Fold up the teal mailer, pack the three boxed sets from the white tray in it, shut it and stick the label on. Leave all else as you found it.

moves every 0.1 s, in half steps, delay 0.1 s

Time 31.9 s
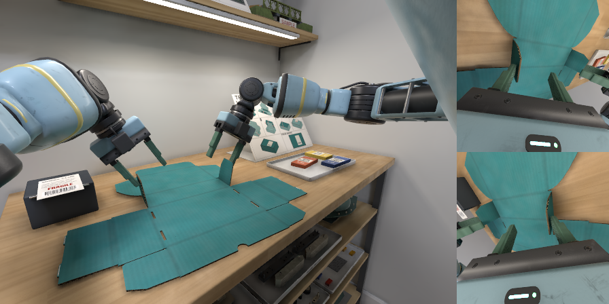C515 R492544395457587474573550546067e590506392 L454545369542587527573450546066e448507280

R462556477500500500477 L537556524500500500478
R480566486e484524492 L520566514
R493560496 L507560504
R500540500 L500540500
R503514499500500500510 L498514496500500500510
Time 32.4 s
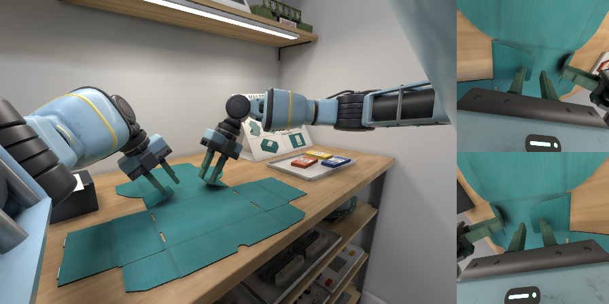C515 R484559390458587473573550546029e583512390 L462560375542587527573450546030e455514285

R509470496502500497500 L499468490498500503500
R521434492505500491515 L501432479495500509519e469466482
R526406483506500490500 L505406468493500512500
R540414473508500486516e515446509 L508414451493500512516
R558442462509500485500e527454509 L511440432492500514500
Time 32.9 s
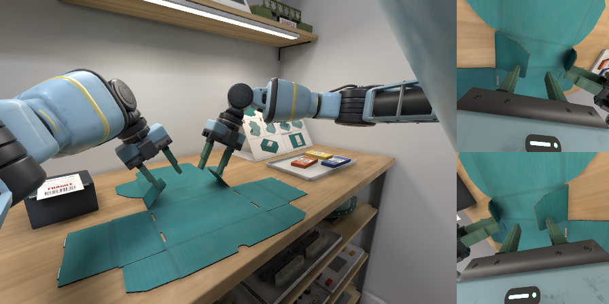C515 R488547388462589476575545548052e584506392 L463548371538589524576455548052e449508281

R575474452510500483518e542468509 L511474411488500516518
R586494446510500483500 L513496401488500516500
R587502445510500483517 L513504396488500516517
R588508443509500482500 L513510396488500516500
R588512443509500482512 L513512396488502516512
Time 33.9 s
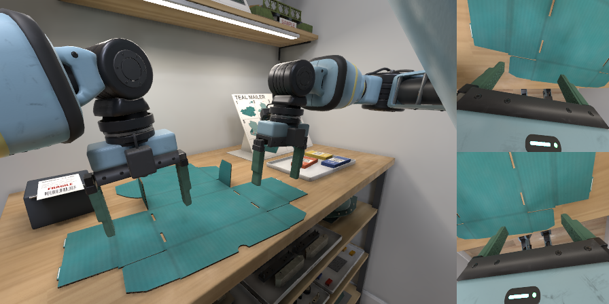C515 R528547360492600496584509553109e603499394 L470548322507600506584491553109e431507252

R510516492 L502516489
L501502498
hold
R500506500 L500504500
R496528500498500503500 L501528498502500497500
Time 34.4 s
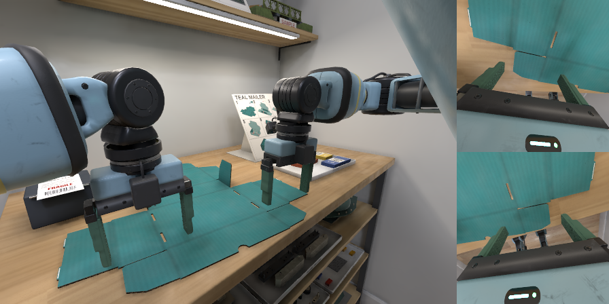C515 R532553358497600498584504553109e602501394 L470554318503600502584496554109e431510250

R492550498497498505500 L504550498503500495500
R491548495497498505500 L506550501503500495500
R488534493 L509534505
R486516492 L512516507
R486504489 L515506509
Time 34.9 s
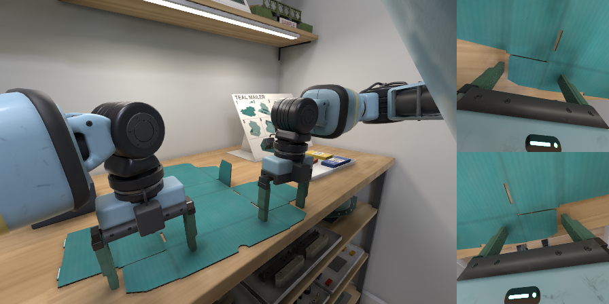C515 R530563357495600497584506554110e602506393 L472564318505600504584494554110e431515248

R485502491 L517504510
R488500493 L515500509
R490492494 L512492507
R490480494498500503500 L514480508
R487466490 L515466509e499480509
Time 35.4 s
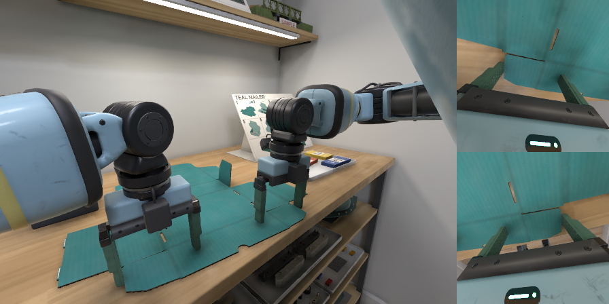C515 R528562356496600497584505553110e598506393 L473563319504600502584495554110e432515251

R482458487 L522458511
R472452481e476476502 L532452517
R470456480e474478501 L533458520
R498494499e515498502 L503496499
R533538522e562520502 L468540479503500495500
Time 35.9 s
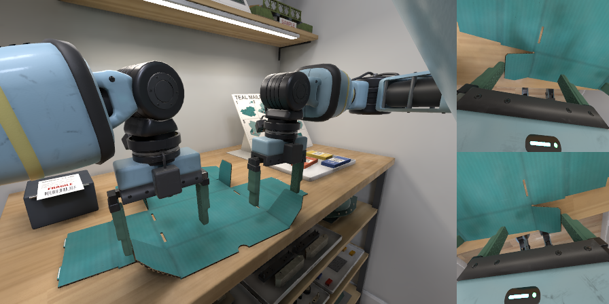C515 R526552354496600497584505554110e594501393 L476553321504600503584495554110e433509255

R536560522e558528500 L467560478
R516556508498500503500e532524498 L485554491502500497500
R495530497495500509500 L505532503505500491500
R484500492492500514500 L513502510510500487500
R483474490486500524500 L516476512516500477500
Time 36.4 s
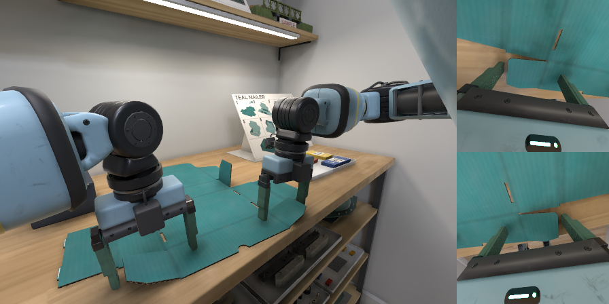C515 R529562356491599495584510553110e603506393 L472563318508599506584490554110e431515248

R488458493480500530500 L514458508518500469500
R493452496479500532500 L509450505520500467500
R492454493480500530500 L509454505520500470500
R489458491481500528500 L510458506519500472500
R485462491486500524479 L515462509514500476479
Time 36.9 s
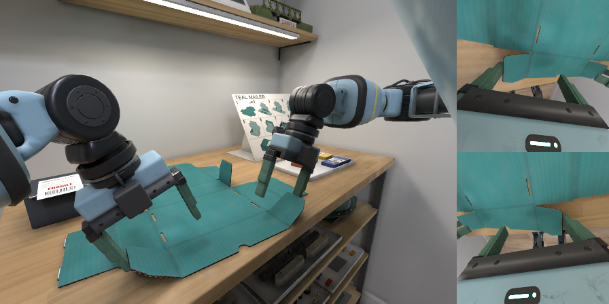C515 R526552355466591478577541549110e617505392 L475553320534591522577459549110e429517238

R476464486492500514500 L524464514508500486500
R468470479497500505462 L532468521503500495460
R456486472 L542486527
R451506469500500500469e434504509 L550506533500500500467e511502548
R455532471e440514506 L547534530e513514540
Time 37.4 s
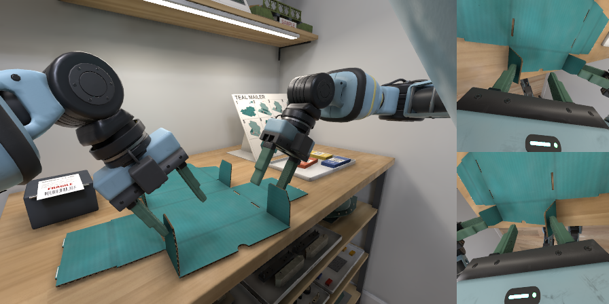C515 R518545349458587473573550547060e614505392 L484546325542587527573450547059e430517241

R463554476500500500478e455526501 L537554524501500498478e515526525
R480564486 L520564514
R493560496 L507560504
R500540500499500502500 L500542500
R501512503500500500510 L497512501499500502510
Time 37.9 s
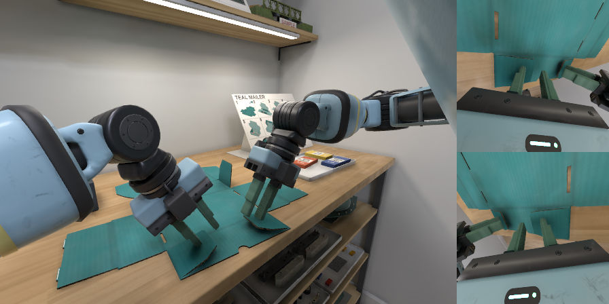C515 R511559345458587473573550547030e604511392 L490560330543586527573450547030e433523247

R496468514502500497500 L488468509497500505500
R495428532506500490520 L474428517495500509523
R497406547507500488500 L460406520493500512500
R508416556508500486518e494442506 L447412515491500515519
R530448574512500484500e517454503 L424446503490500517500
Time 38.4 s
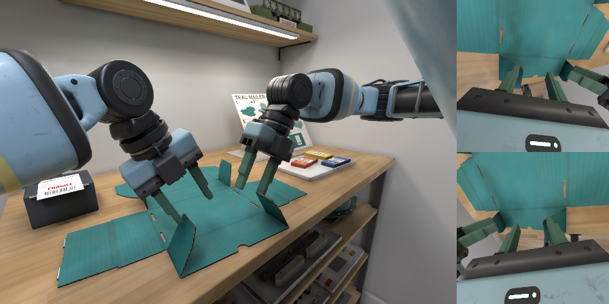C515 R512542354465591477577542549068e602502394 L482543333535591522577459549068e432512253

R550482588514500480522e535472500 L400482492489500519522
R560502594512500479500e541486497 L386502483486500520500
R564510596512500479521e544490496 L386508481488500521520
R565518595514500480500e538494495 L387518482488500521500
R559528589515500479506e528496496 L394528483487500522506
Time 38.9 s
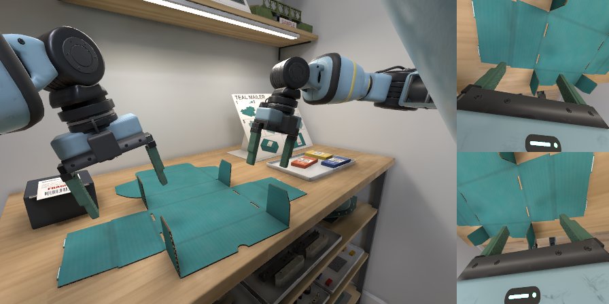C515 R526541376480597487582524552107e611497393 L456542330520597513582477552106e430506250

R544554575516500477500 L415554491486500524500
R528574554516500477500 L438576498486500524500
R515556530509500485500 L467556501491500515500
R504520509
hold
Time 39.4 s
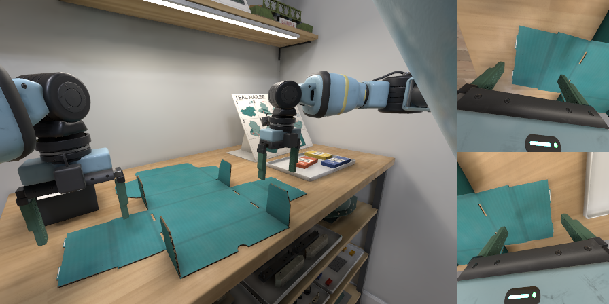C515 R535554391497600498584504554110e613500393 L439554328503600502584497554110e430507251

L503500499
hold
hold
R498528499498500503500 L503528502502500497500e500508496
R498552499496500507500 L505552503504500493500e501520494
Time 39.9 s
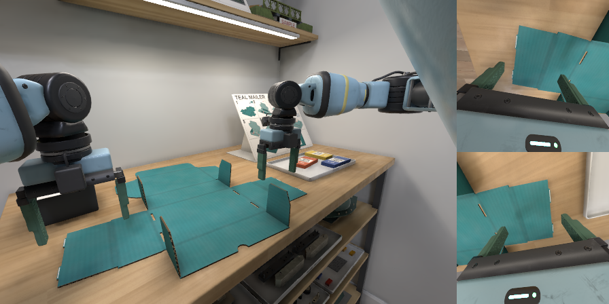C515 R534554391497600498584504554110e613500393 L439555328503600502584496554110e430507250

R494552499 L507552504
R490534497 L509534508
R487516490 L513516510
R486504489 L515504509
R483504490 L515504509
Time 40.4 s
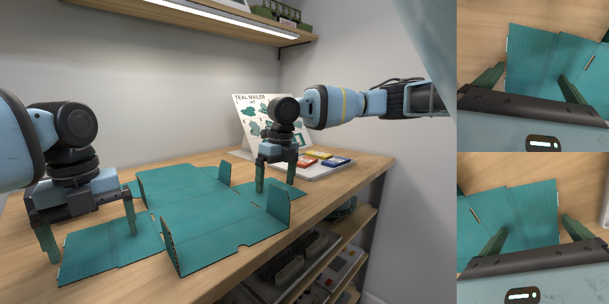C515 R533563390495600497584506554110e612504393 L441564330505600503584494554110e431511251

R486500492 L512500507
R488492493 L510492506
R486480492 L512480507
R486466489 L515466509
R480456486 L522456513
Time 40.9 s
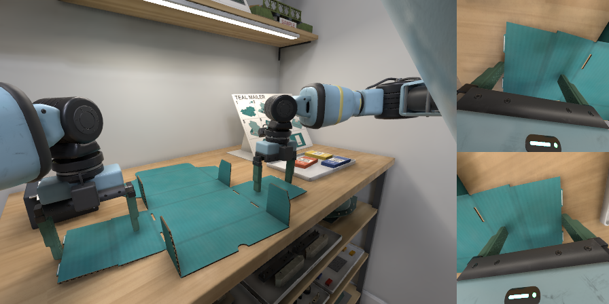C515 R531560389496600497585505553110e610503393 L442561330504600502584496554110e432510252

R468448479 L536448522
R465450477 L539452524
R495494497 L505496503
R535542523e545510494 L465544477
R539562524 L462566477
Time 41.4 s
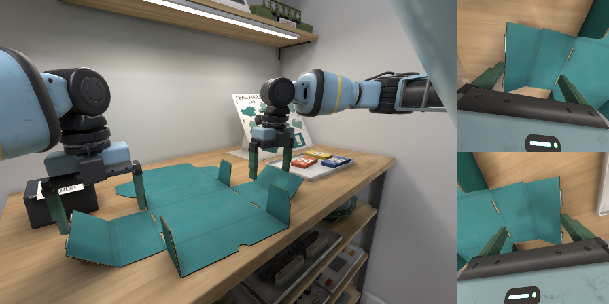C515 R530554388496600497584505554110e607500393 L444554331504600503584495554110e432507255

R518556509498500503500 L483558490502500497500e498522480
R498532496495500509500 L503532502505500491500
R485502491492500514500 L514500508511500486500
R483476490485500521500 L517476510515500479500
R488458493480500530500 L512458507517500471500
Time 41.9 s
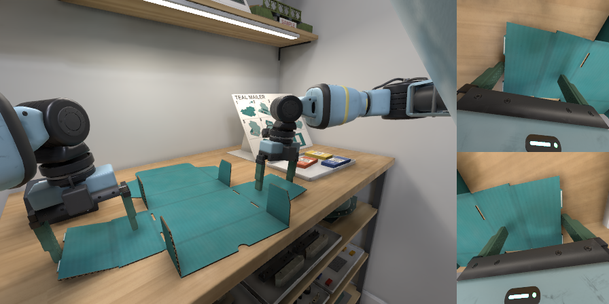C515 R532561389488599492583514553110e614504392 L442562330512599508583485553110e431512249

R491450495479500534500 L510450506520500467500
R491454492480500533500 L511454504521500468500
R486460492481500528500 L512460507519500472500
R485466491484500523495 L514464511515502474495
R485476491487500518500 L516476512512500479500
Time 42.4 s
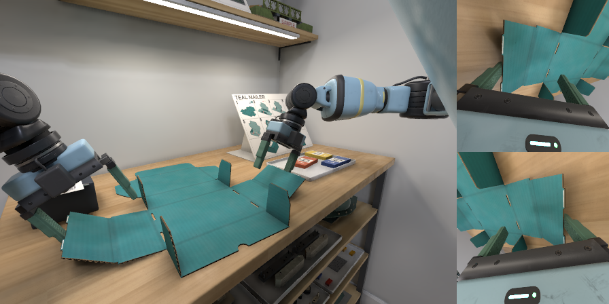C515 R529550388461589476575546548110e626503390 L445551332538589525575454548110e429514242

R483486490490500513493 L516484512508500486493
R476482486495500509500 L522482513504500493500
R470472480498500503492 L531472518502500497492
R468462479 L534462521e500480519
R467460480500500500489 L534460521500500500489
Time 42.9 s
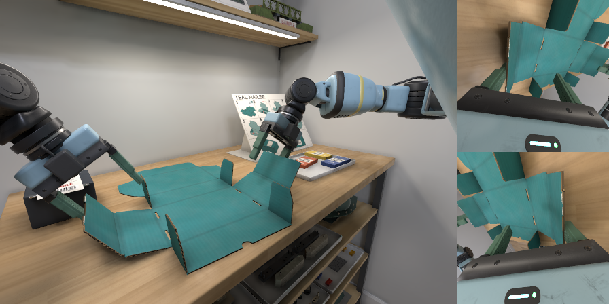C515 R523543384454584471571555545091e625503390 L451544335546584529570445545091e430514244

R464462478e463484511 L536464522
R462468475500500500490 L539470524500500500490
R458476473 L544474528
R455482471500500500490 L547480530500500500490
R451490469 L550492533
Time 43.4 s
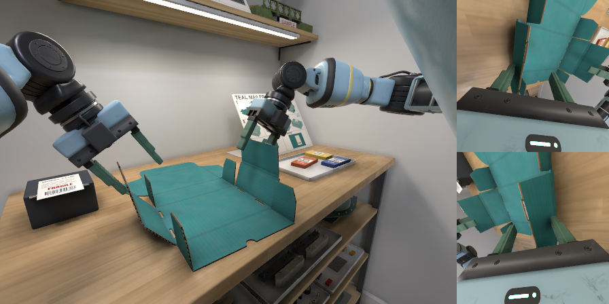C515 R511534376454584471571554545060e612500393 L462535343545584529571446546060e432509253

R451498469 L549500531
R462504477 L537502524
R483502490 L518502513
R521502515 L478502487
R559504538e564496494 L441504462e481500454
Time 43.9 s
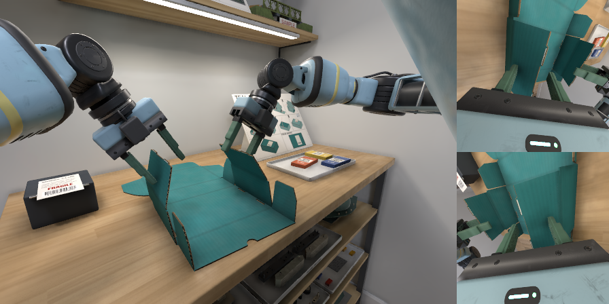C515 R504534372454584471571554545060e604500394 L470535348545584529571446546060e434510259

R578512549e583496489 L423510449e478500440
R578512549 L421512448e481500447
R571488545503500495500 L427488454498502503500
R560456540506500490500 L438456463494500510500
R539428528512500484500 L460428474490500517500
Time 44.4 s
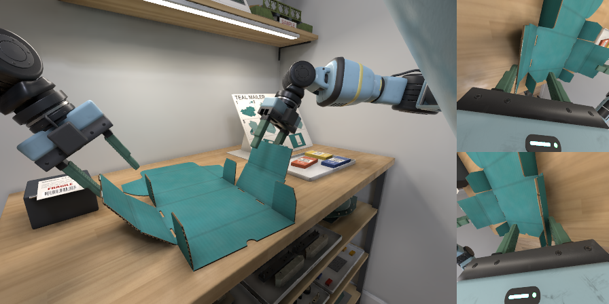C515 R524533384456585472572552546060e622500391 L450534335544585528572448546060e429509246

R523418516514500480500 L479420485486500520500
R509444505509500485500 L493446496490500513500
L498480499496500507500
L500500500499500502500
hold
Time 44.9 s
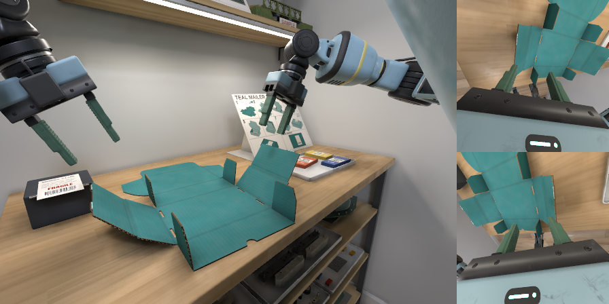C515 R528520387466591478577541549060e620493391 L446521332534591522577460549060e429498248

R497500498500496500503 L504500498500500500492
R480498486505484503500 L518502485496500502500
R463496476511472504504 L534504471494502506487
R456496469513466505500e451492508 L541506462493502508500
R456494469513464505503e456490507 L542506460491500507492
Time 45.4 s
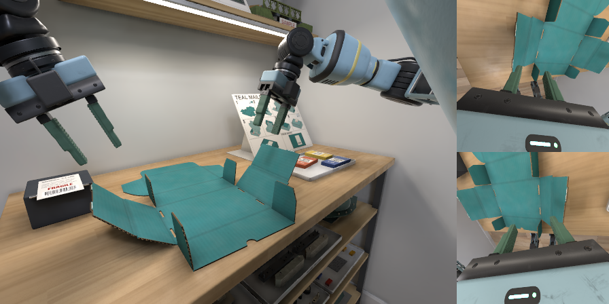C515 R523519383467592478568539561067e615493392 L451521328532593519579463550043e429498247

R457496470512464507500 L543504463492500505500e496494484
R456496472510464506504 L545504464492500505492e497492486
R457494470511466504500 L544506466491502507500
R457496470513466505503 L546512467491502507492
R456496472513464505500 L546514469491502507500
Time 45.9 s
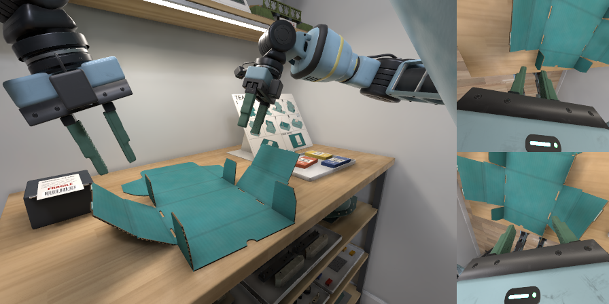C515 R510518375470593478539533586077e599491394 L464523317525596512581473552019e428497243

R457498470513464505503 L545520471490500506494
R459500471512464507500 L544526477490500506500
R462506475512466507503 L544530482491502504496
R465514477513466505500 L543536486491502504500
R467520478513464505500 L541538490491500507500
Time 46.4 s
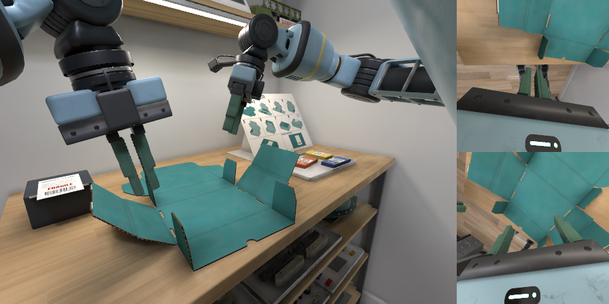C515 R499519367472594479506523597083e586491392 L476531312520598503583482553009e428499246

R472530481513464505500 L538540490491500507500
R477542484512466507500 L536542491491502504491
R482556487510466506500e488520497 L533546496492502505500e507512523
R489566491511464504500 L527548498493500503500
R494574494513464505500 L519550500493500503500
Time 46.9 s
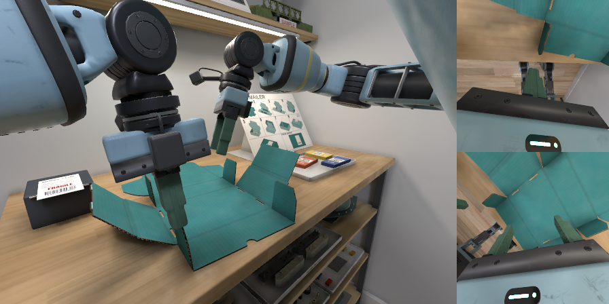C515 R493530363473594481476513596083e581495392 L485541310515599496584489554000e430502251

R494580494512464507500 L516554500
R495584497512466507500 L512556503496500502500
R495578497510468506500 L510552503
R497548498508480502500 L506534501
hold
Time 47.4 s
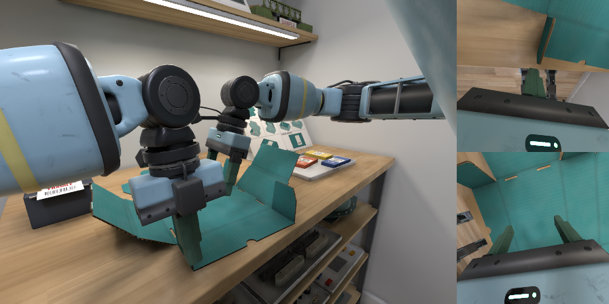C515 R492551362474595483447501585083e580505391 L488555310514599492584493554000e433509255

R500498500
hold
R502506501
R500538500e503510499 L498500503
R500568500 L497500505
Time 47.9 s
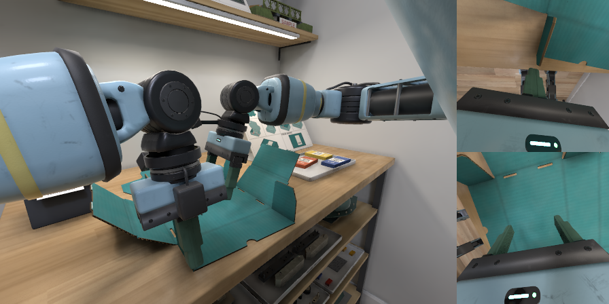C515 R492553362474595484446500584083e580506391 L488556310514599492584493554000e433510255

R500566500 L496500507
R500550500499500502500 L496498507
R500526500 L493490512
L486482520
L481472528
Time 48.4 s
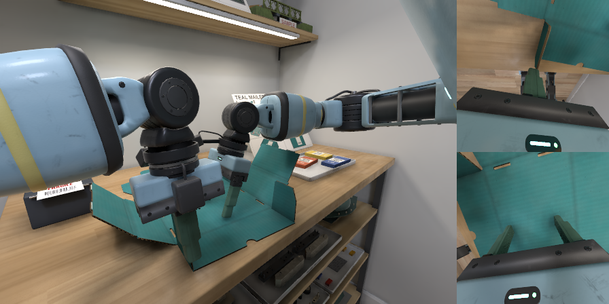C515 R492563362473595483446500584083e581511390 L487554312513599492584493554000e433510256

L479466532
L476466539
L473472549
L468478553
L467490555
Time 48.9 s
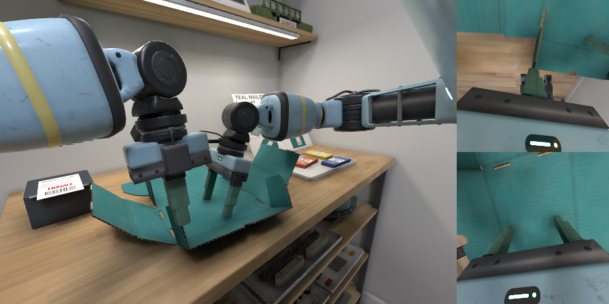C515 R492563362473595483446500584083e581511390 L481545323514599492584493554000e435504262

L468500553e512486526
L470508550
L474516543
L479516534503500502500
L492494521514498508500
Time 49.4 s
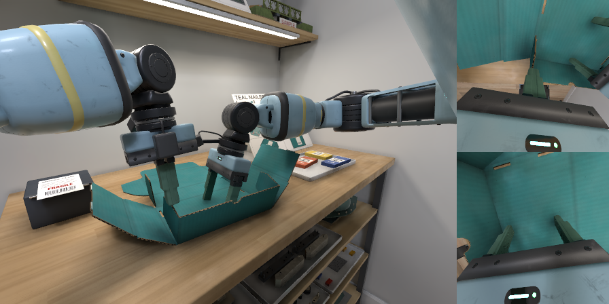C515 R492563362473595483446500584083e581511390 L475545334513599493584493554000e438502268

L501468514525498513500
L492456525531498514500
L478462545531496514500
L460480567525496513500
L445494584519498511500e513488522
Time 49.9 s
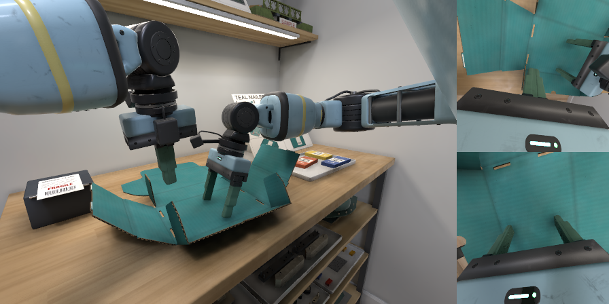C515 R492563362473595483446500584083e581511390 L472537341502599516584490554000e436498265

L438502589515498509500e517490526
L435502589515498509500
L434500591515498509500
L437502590515498509500
L437502590516498512500
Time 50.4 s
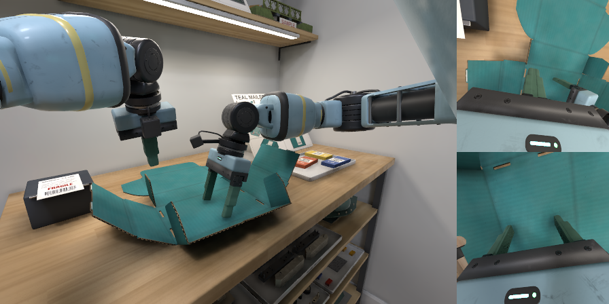C515 R492563362473595483446500584083e581511390 L455536365493595530584489554000e442497274

L438510589516498512500
L448536571514498508500e532508536
L462566547510498506500
L480588518507500504500
L497594493
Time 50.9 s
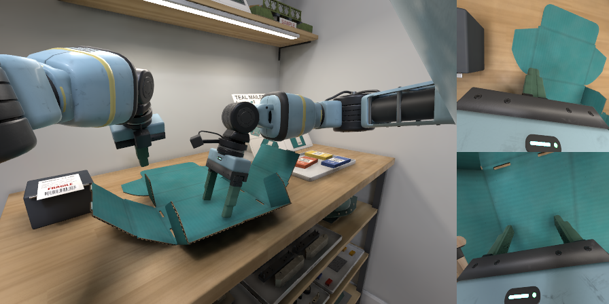C515 R492563362473595483446500584083e581511390 L443546382485591540584490554000e451499284

L509558477
L515512474
L517480475
L520474470
L525472466
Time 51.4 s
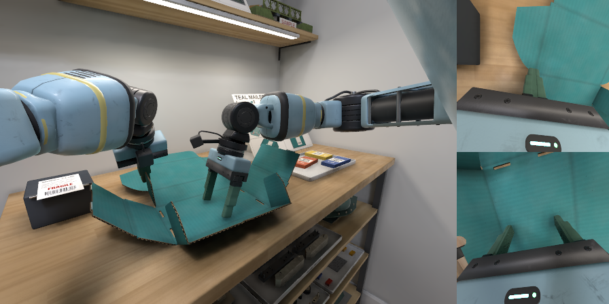C515 R492563362473595483446500584083e581511390 L445552377485590542584490554000e446505278

L527472463
L531476460e479482473
L532488454
L534500451
L536510452
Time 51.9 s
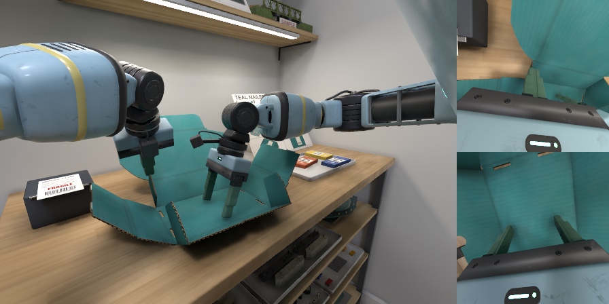C515 R492563362473595483446500584083e581511390 L453544367484589542584489554000e440501271

L533518457
L528524461
L522528467
L515530474
L506524485
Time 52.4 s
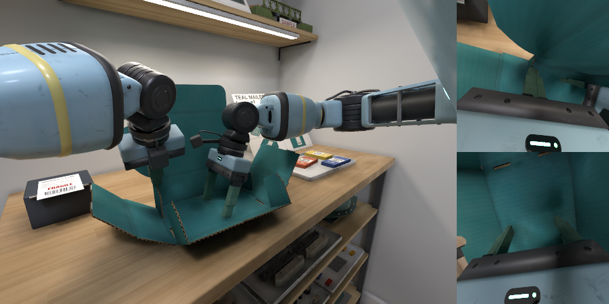C515 R492563362473595483446500584083e581511390 L461547356485589542584489553000e436504264

L500516496
hold
hold
R500484500
R500442500
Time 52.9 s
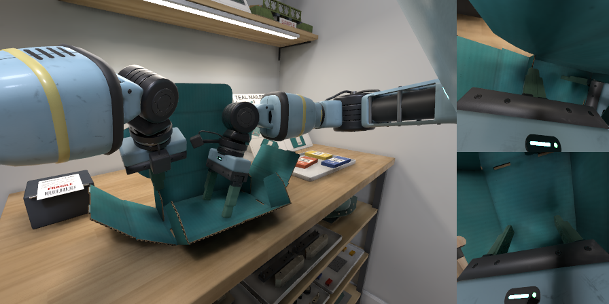C515 R492562362473595483446500584083e581511390 L461547355485589542584489553000e436505263

R497406501
R506402501503500499500e499448506
R532416501507500492500e509444508
R558434500510500487500 Le501496503
R582462503513500482500
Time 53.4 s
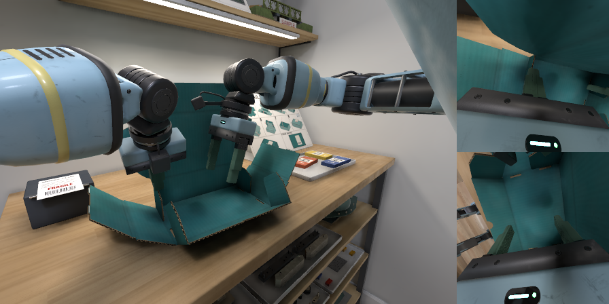C515 R497540362477596486446499584083e581500391 L461547355485590542584489553000e436505263

R598486503517500480500
R606500503518500478500
R601506502517502480500
R576532506512502484500
R544558512507500488493
